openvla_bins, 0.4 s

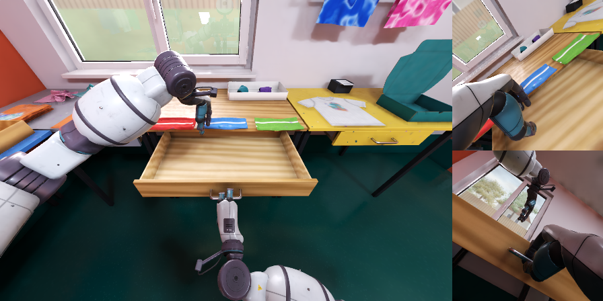R -3 189 599, 0 -19 98, 0 -98 -19, 0, tips 22 53 151, 30 66 154, 6 64 152. L -91 -101 616, -1 75 66, -17 65 -74, 40, tips 22 -28 153, 30 -88 155, 6 -88 154. Base. Head 0 42. Camera 1220, 0 -74 -67

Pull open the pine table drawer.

130 126 136 127 129 129 0 128 130 127 128 127 128 128 127 128 128 128 128 128 128 128 86 128 128 128 128 128 128 128 128 128 128 128 128 128 128
